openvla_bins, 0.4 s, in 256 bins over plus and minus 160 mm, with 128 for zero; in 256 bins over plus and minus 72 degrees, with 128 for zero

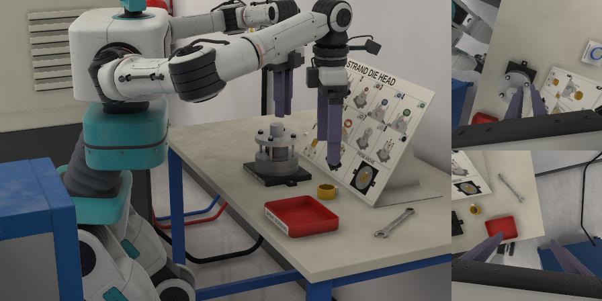R 205 -10 1504, 2 95 32, 2 32 -95, 128. L 150 -103 1975, 2 95 32, 63 -26 73, 19. Base. Camera 706, -2 -95 -32

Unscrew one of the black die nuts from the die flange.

128 128 128 128 128 128 255 128 149 135 128 128 128 38 128 128 128
